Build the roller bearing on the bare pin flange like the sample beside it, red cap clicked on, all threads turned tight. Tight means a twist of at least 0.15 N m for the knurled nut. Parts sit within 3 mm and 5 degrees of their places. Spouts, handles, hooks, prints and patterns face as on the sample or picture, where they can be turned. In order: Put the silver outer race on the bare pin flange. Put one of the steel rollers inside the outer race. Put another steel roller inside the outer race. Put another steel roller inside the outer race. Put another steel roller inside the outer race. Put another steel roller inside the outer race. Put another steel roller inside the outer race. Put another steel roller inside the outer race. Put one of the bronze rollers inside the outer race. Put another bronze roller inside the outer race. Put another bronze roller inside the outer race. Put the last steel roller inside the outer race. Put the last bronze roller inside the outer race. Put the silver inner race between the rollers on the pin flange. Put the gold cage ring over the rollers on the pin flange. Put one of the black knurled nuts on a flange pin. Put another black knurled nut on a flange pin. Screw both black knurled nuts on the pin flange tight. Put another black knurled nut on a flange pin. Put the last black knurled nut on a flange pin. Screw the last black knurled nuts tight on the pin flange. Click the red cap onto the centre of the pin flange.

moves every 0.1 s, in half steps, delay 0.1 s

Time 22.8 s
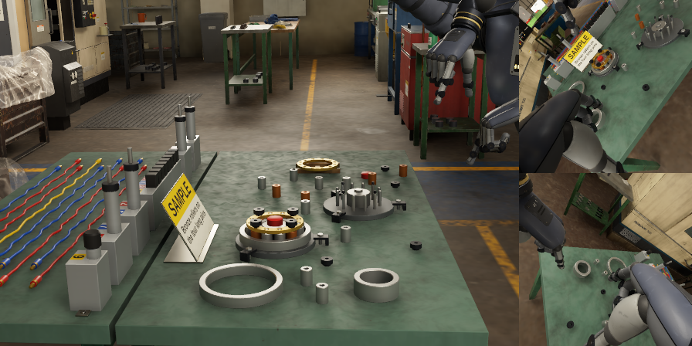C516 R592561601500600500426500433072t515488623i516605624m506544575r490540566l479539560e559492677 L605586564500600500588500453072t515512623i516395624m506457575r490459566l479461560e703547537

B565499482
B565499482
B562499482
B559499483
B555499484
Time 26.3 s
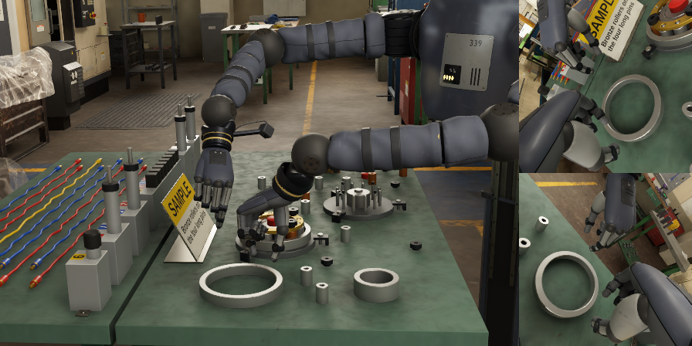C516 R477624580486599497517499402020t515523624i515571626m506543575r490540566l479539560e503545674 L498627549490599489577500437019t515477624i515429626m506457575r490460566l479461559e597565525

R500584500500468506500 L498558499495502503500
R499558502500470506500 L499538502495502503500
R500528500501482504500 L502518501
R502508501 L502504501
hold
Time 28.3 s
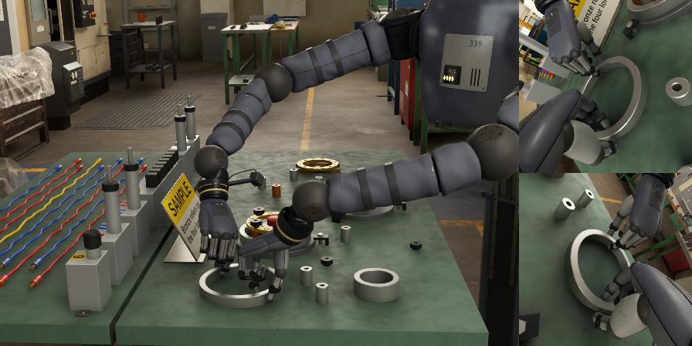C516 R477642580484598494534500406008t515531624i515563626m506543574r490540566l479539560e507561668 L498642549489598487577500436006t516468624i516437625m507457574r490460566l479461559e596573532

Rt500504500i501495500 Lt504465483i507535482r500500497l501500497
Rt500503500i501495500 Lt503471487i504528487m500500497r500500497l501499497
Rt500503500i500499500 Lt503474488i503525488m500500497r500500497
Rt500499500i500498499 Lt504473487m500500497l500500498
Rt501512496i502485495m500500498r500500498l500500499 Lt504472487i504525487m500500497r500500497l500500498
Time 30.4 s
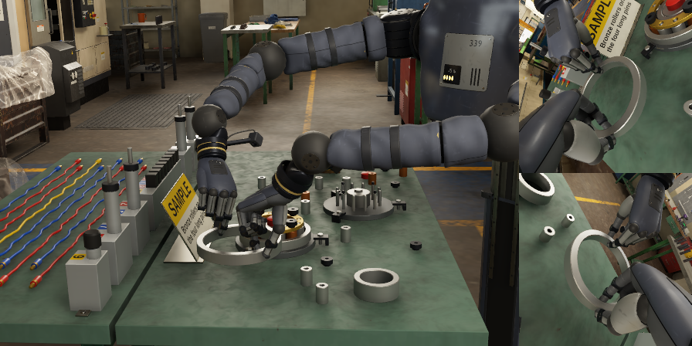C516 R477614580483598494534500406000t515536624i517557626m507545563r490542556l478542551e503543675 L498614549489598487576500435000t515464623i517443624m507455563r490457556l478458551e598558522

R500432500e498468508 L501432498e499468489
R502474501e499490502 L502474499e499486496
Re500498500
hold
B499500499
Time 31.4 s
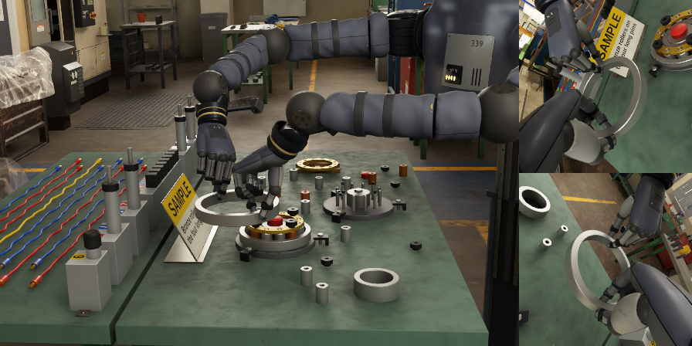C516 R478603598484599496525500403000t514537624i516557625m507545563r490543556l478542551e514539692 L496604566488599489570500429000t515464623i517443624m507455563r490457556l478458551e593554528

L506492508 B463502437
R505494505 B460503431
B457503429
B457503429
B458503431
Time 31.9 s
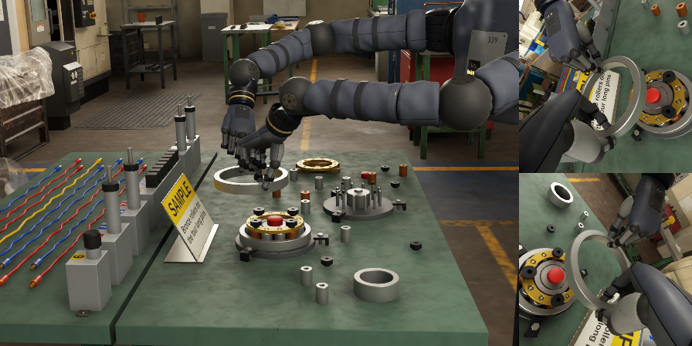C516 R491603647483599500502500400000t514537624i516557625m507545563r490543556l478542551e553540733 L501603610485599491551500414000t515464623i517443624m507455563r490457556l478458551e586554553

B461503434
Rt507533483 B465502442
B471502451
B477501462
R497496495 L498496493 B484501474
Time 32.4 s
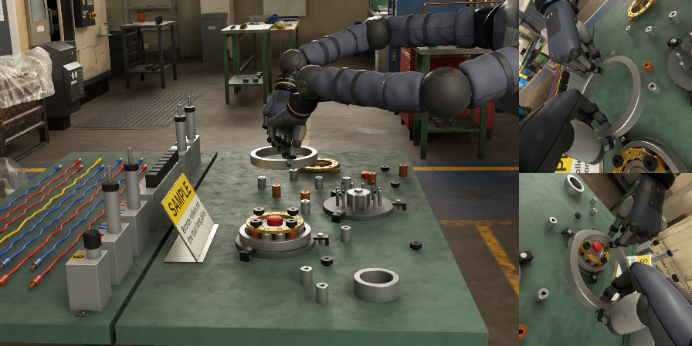C516 R515603689483598503479500402000t514536624i516557625m507545563r490543556l478542551e591540756 L517603651483598495530500405000t515464623i517443624m507455563r490457556l478458551e585554574

R498496493 L498496491 B492501487
L498498491
R497498495
hold
L502494499
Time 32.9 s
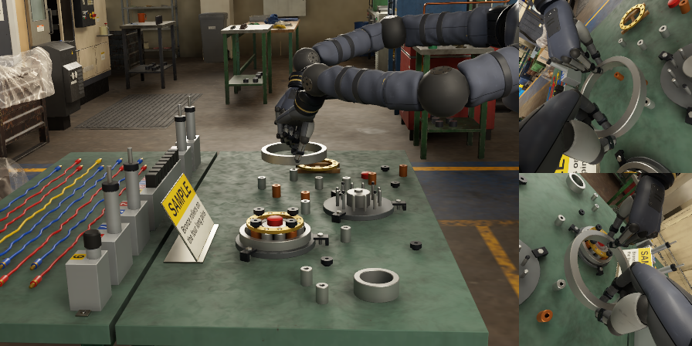C516 R519603692483599504476500403000t514536624i516557625m507545563r490543556l478542551e594540758 L519603655484599495527500404000t515464623i517443624m507455563r490457556l478458551e586554576

hold
hold
Lt508469484
R502496501500500500500
R502496501
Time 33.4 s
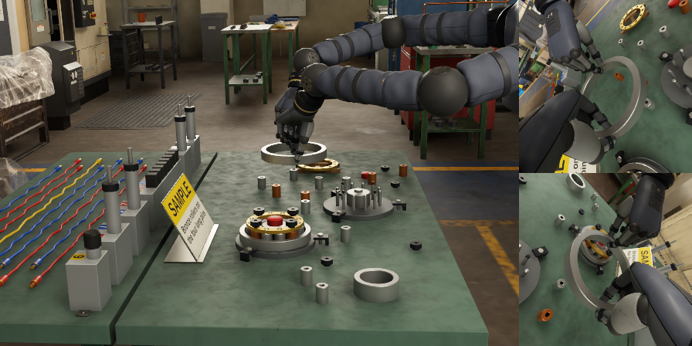C516 R519603693483599504475500403000t514536624i516557625m507545563r490543556l478542551e595540758 L519603656483599496527500404000t516464623i517443624m507455563r490457556l478458551e585554576

R504494499 L504494501 B500500500
R526494505 L526494505500502500500
R559494511500502500500t508533483 L557494510
R585494516500504500500 L579494514500504500500
R593492516499506502500e556484558 L585492516
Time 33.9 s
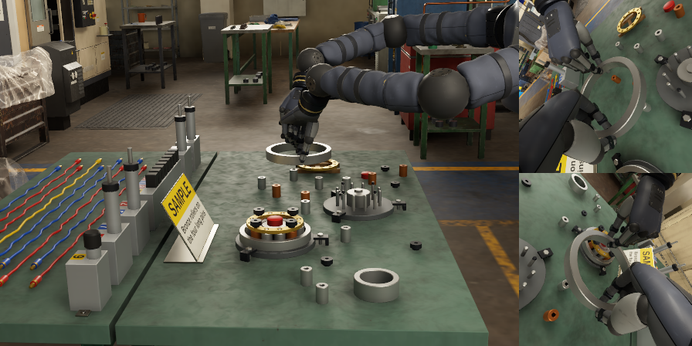C516 R527603695484599504475500403000t515536624i516557625m507545563r490543556l478542551e601538766 L526603657484599496525500403000t516464623i517443624m507455563r490457556l478458551e587555571

R591496516500506500500e554482551 L585496516500504500500
R589500517e554488544 L583502515500504500500
R585512516501504498500e553496540 L579512514500504500500
R581524515500506500500e552498536 L575522515500504500500
R573540513500506500500 L567542513
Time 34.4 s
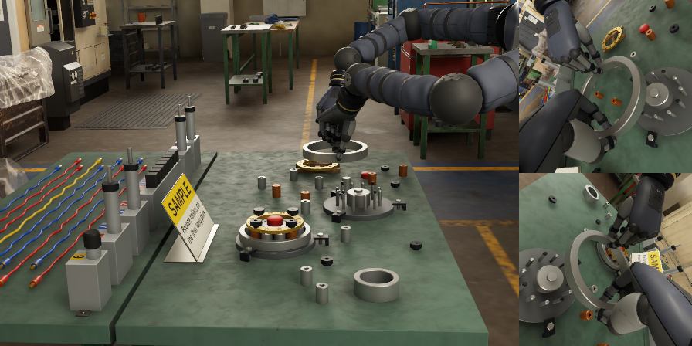C516 R553606700483598505470500405000t515536624i516557625m507545563r490543556l478542551e616536778 L551607662483598497520500402000t516464623i517443624m507455563r490457556l478458551e590558565

R561556511 L556554510500504500500
R543568508501504498500 L538566507
R524572503501506498500 L518572503500504500500e511532505
R510554501500504500500 L506554500e507520506
R504522499 L501522498
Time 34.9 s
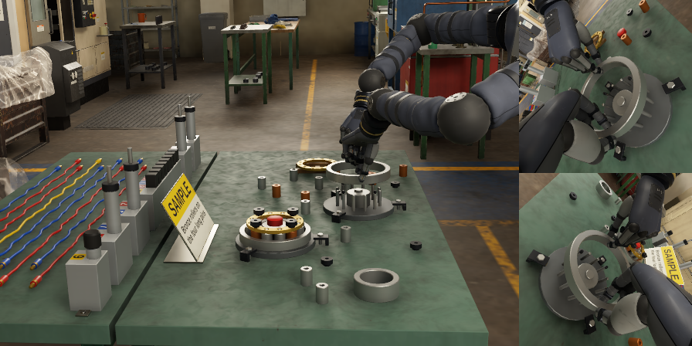C516 R563624701484599505466500406000t515536624i516557625m507545563r490543556l478542551e620542780 L559624664483598497517500401000t516464623i517443624m507455563r490457556l478458551e593567566

L502500499500500500500
hold
hold
R502496501
R502500499 L498500499
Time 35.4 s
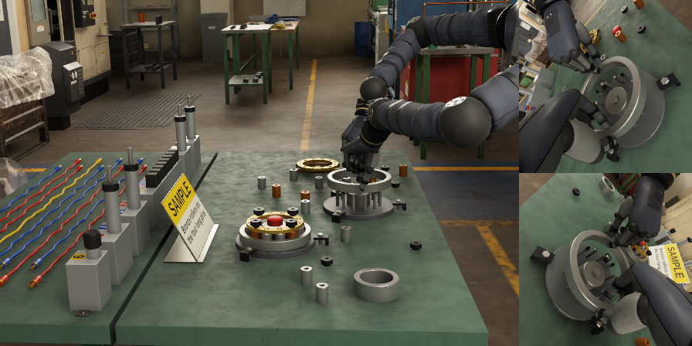C516 R563624701484599505466500406000t515536624i516557625m507545563r490543556l478542551e620542780 L560624664483598497517500401000t516464623i517443624m507455563r490457556l478458551e593567566

R502508499 L500508500
R502518499 L502520499
R502530499 L502530499
R502536499 L502536501
R502536501 L502536501
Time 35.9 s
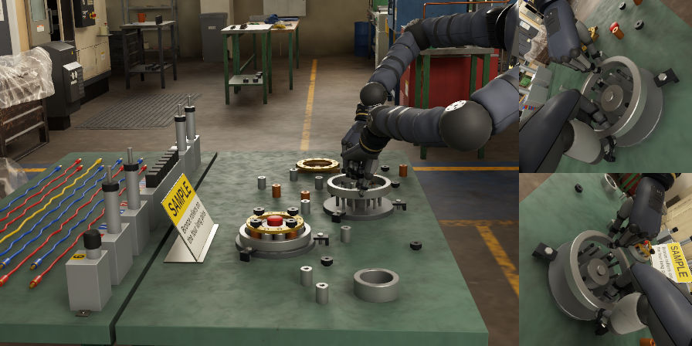C516 R563631701484599505466500406000t515536624i516557625m507545563r490543556l478542551e618545778 L559632664483599497517500401000t516465623i517443624m507455563r490457556l478458551e595571567

R502530501 L502530501
R502522499 L502522499
R502514499 L502514499
R501504498 L501506498
Rt509533482
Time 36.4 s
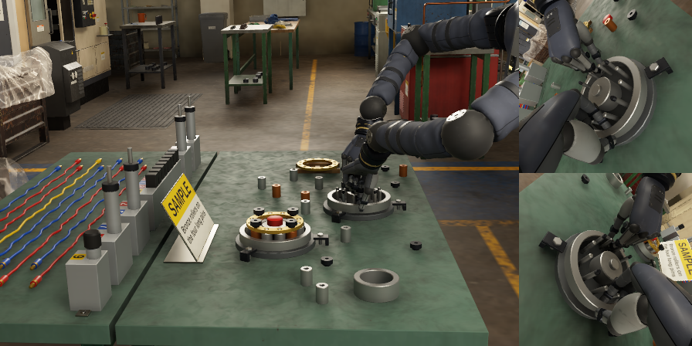C516 R563638701484599505466500406000t515536624i516557625m507545563r490543556l478542551e617548777 L559638664483598497517500401000t516465623i517443624m507455563r490457556l478458551e596574568

R502498501 L502498501
R502498501
Rt508533484i507468482 Lt508470485i505527485
R502500501t504516494i503484493 L502500501t504485494i502514494
R502496501t500500501i500501500 L502498501500500500500t500501500i500500501
R502480501t500498500i500502500 L501480498t500501500i500498500
R500454500t500497500i499502500 L501454498t500502500i500497500
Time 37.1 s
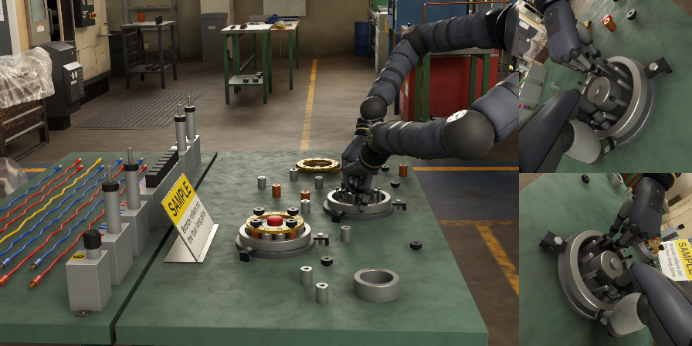C516 R563635701484599505466500406002t515534624i516559625m507545563r490543556l478542551e617548777 L559635664483598497517500401003t516466623i517441624m507455563r490457556l478458551e596573568

R500438500t500497499i499503500e511470512 L501438498t500502500i500498499
R502436501t500495500i499505500m500500502r500499502l500499503e513470512 L502438499t500504500i499497500m500500503r500502504l501502502
R498454514499508498500i499505500m500499507r500498506e519478514 L490454476501500496500t500504501i499497501m500500506r500501503l500501503
R494480536496522493500m500499505r500498504l501498506e527488516 L476480439502498492500i499497501m500501508r500502507l501502506
R489498561494530490500m500497505r500497504e536494519 L465496411501498490500r500500504l500500504
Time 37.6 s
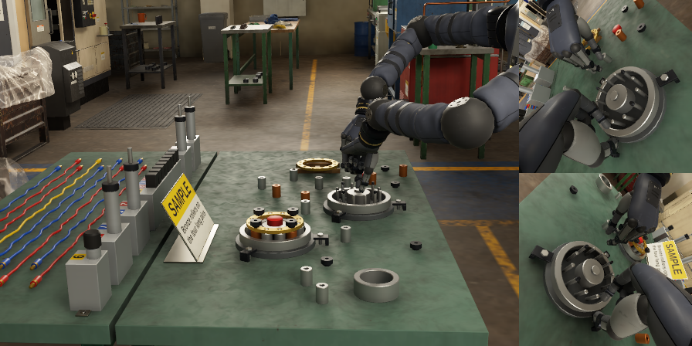C516 R563623705486599505459499409010t515529624i515564625m507544568r490541560l478540555e622541781 L557624658485599498517501401009t515471624i516437625m507456568r490458560l478460554e595566561

R484502585494532490500m500498504r500498504l500500503e547490524 L462502400501498488500m499499503r500500504l500501502
R483516595492534491500l500500502 L462506398503498488500i500499500m499500502r500500502l500500502
R484536591494534492500l500500502 L464514400501498488500m500500502r500500502
R488544565494532490500m499501502r500501502 L468532414501498488500m500500502
R493540531494532490500 L474552437501498488500m500500502r500500502l501500501
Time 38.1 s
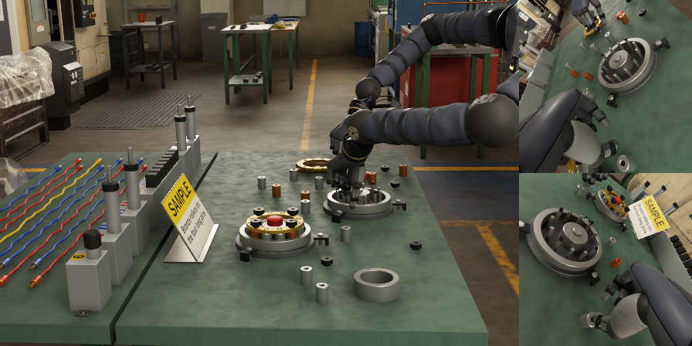C516 R559631728498600501430499428010t515529624i515565625m506542572r490540565l479540559e631542785 L547629630497600500519500402011t515471624i516435625m506456573r490458564l478460558e602564548

R498526508496524493500 L484546460500500492500r500501501
Rm500501501 L494520484r500501501l500500501
R500500500m500501501 Lr500501501l500501501
hold
Rm500501501
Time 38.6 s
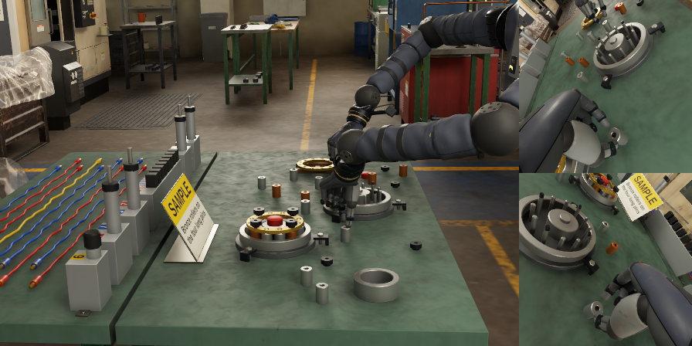C516 R559633728500600500425500434010t515529624i515565625m506543574r490540566l479540559e630543785 L546633626500600500519500402010t515471624i516435625m506456574r490460566l479461560e603567549

R500500500
R500504500t500495501i500505500 L500504500t500505500i500495500
R500514500 L500512500e497500503
R501522498i500504500 L499520502i499496500e498504506
R499522498t500498500 L499520502e500508506
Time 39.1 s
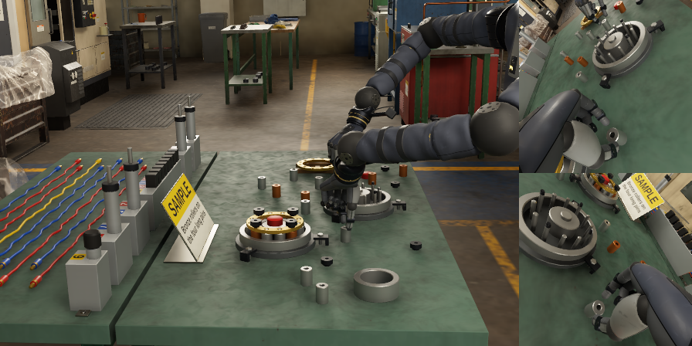C516 R559637728500600500425500434017t515524625i515570625m506544574r490540566l479540559e629544784 L546637626500600500519500402017t515476624i515431625m506456574r490460566l479461560e603567550

R498516499 L500516500e501508504
R500508500 L498508499e499502502
hold
hold
hold
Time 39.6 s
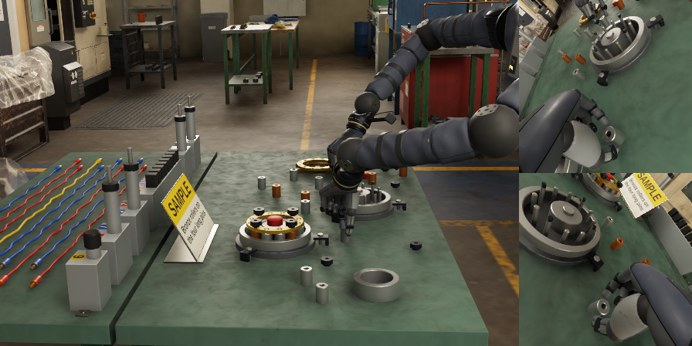C516 R559638728500600500425500434018t515524625i515570625m506544574r490540566l479540559e628545783 L546638626500600500519500402018t515476624i515431625m506456574r490460566l479461560e603568550

R500502500t500506500i500495500 L501502498t500495500i500504500
R500504500 L501504498
Rt500506500i500495500
R500500500i500494500 Lt500496500i500504500
Rt500501499i500498499 Li500504500
Rt501510497i501490497m500500499r500500499l500500499 Lt500501500i500504500
Rt502519494i503483494m500500497r500500497l500500497 Lt500496499i500504499
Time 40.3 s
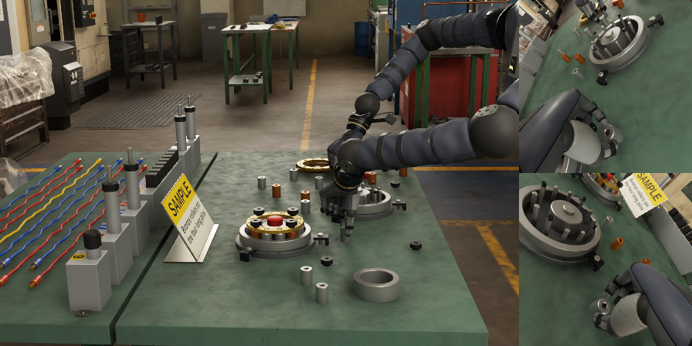C516 R559639728500600500425500434011t515528625i515564626m506544574r490540566l479540559e628545783 L546639626500600500519500402011t515471624i515435626m506456574r490460566l479461560e603568550

Rt503524492i504479492l501500497 Lt501487496i502512496m500500497r500500497l501499498
Rm500500497r500500497 Lt502478493i503519493
R500496500i503478492m500500497r500500497l501501498 L500498500t502477492i503519492m500500497r500500497l501500497
R500488500m500500497l500500498 L500488500i503520493m500500497r500500497l501500497
R501472498m500500497r500500497l500500498 L501474502500498500500m500500497r500500497
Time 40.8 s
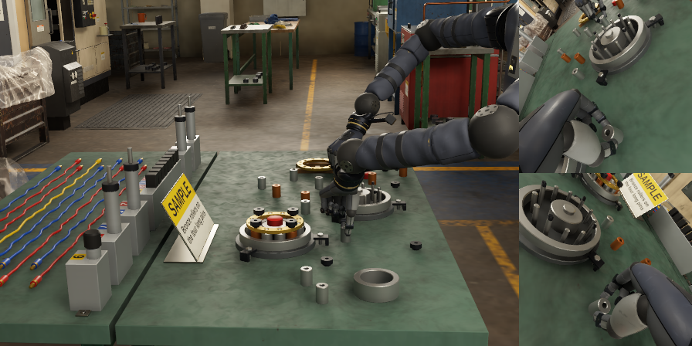C516 R559639728500600500425500434008t515531624i516563625m506544570r490540561l479540555e628544784 L546638626500600500519500402008t515470624i515437625m506456571r490460563l479461557e603568550

R502448492i504479492m500500497r500500497l500500498 L504448509500488500500m500500497r500500497l500500498
R505428481500502500500 L510428522500480500500i504521492m500500497r500500497l500500498
R512432449m500500497r500501498l500501498 L523434550500474500500
R519450420500502500500e481492493 L534452578500474500500t502479493m500500497r500499497l500499498
R520474402m500500497l500501498e459502482 L540474594500474500500
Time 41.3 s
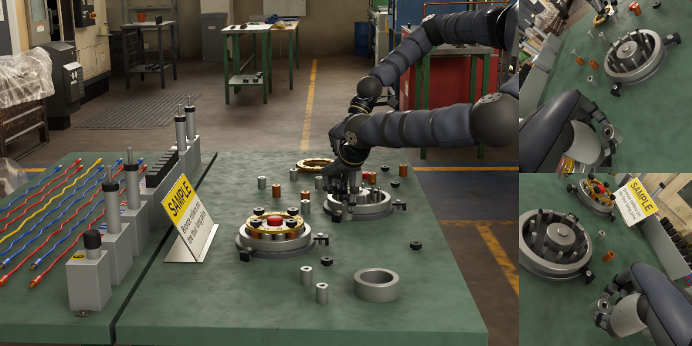C516 R561624720500600500424500435008t515531624i517563625m506544566r491540558l479541552e630541785 L549624635500600500535500406008t515469624i516437625m506456567r490460559l479461554e600561549

R519492397501502498500m500501498r499501499 L539488598500474500500m500500497l500499498
R519500405 L542498601501474498500
R517500424500502500500 L541498599502472501500m500499498r499499499l500499499
R512498458m500500499r500502499 L537496589501472502500
L531498573500476500500
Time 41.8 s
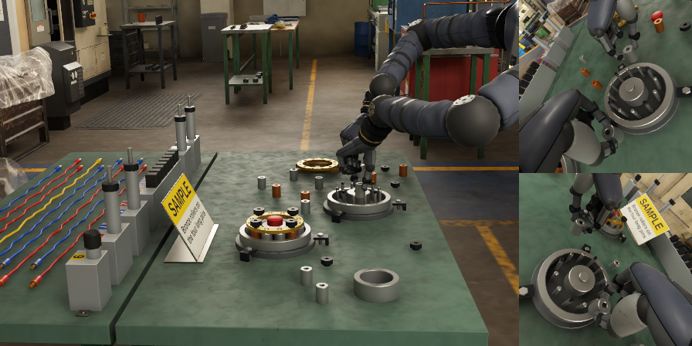C516 R565622696500600501423500436008t515531624i517563625m506545563r490542556l478541551e619546778 L561621664500600500559500419008t515469624i516437625m506455563r490459557l478459551e594568566

L517498542500484500500r500498499
R500500500
L501500498
L501500496
hold
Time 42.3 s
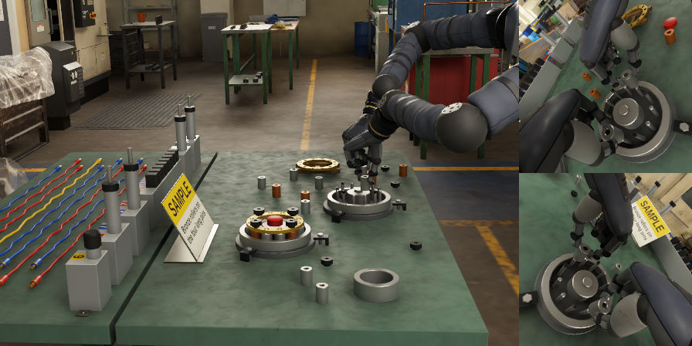C516 R565622695500600500423500436008t515531624i517563625m506545562r490543556l478541551e619546778 L563621669500600500564500423008t515469624i516437625m506455563r490457556l478459551e593571571

hold
R501500502
hold
hold
hold
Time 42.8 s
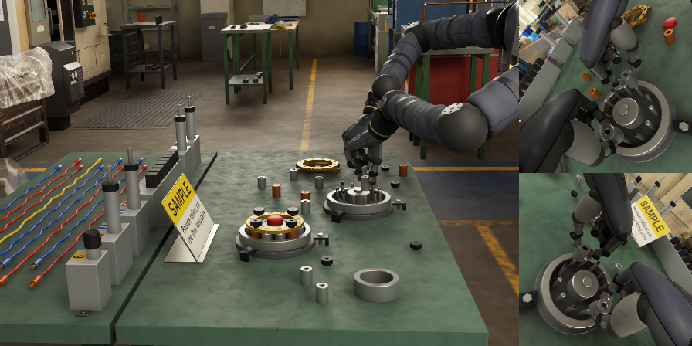C516 R566622696500600500423500436008t515531624i517563625m506545562r490543556l478541551e619546779 L563621669500600500564500423008t515469624i516437625m506455563r490457556l478459551e593571571

R502510501 L501510498t503479493
R504522501t504522492 L501520498
R504524499 L501524498
R502524499 L501524498e502504501
R501532498 L500530500
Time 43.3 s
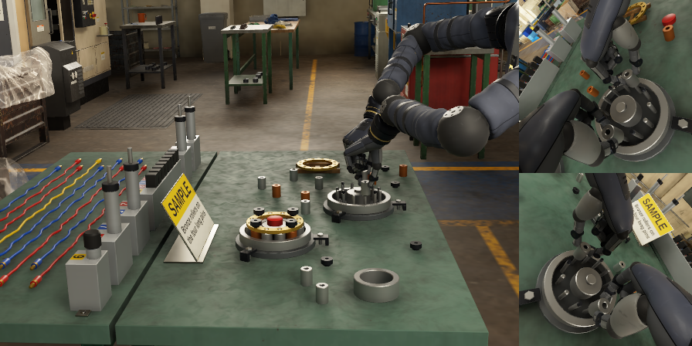C516 R566626696500600500423500436008t516531624i517563625m506545562r490543556l478541551e619548778 L563626669500600500564500423008t516469624i516437625m506455563r490457556l478459551e594573571

R502540501 L500538500
R502534501 L502536501
R500524500 L501524498
R502512501 L500510500
hold
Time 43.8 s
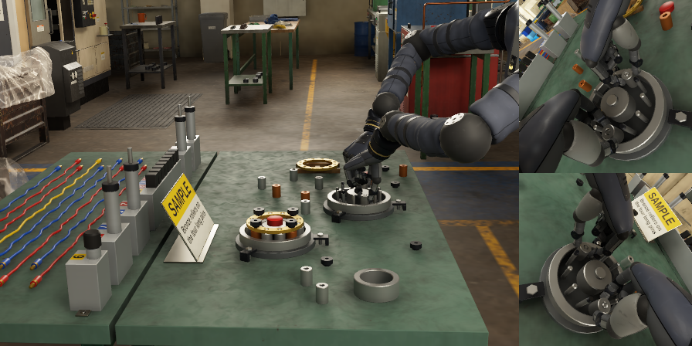C516 R566635696500600500423500436008t516531624i517564625m506545562r490543556l478541551e618552776 L563634669500600500564500423008t516469624i516437625m506455563r490457556l478459551e596576571

hold
R500500500
Rt503516495i502483494 Lt502484495i501516494
R500498500t501506499i500494499 Lt501494499i500506499
R500492500t500499500i500501500e498490501 L501492498t500501500i501499500
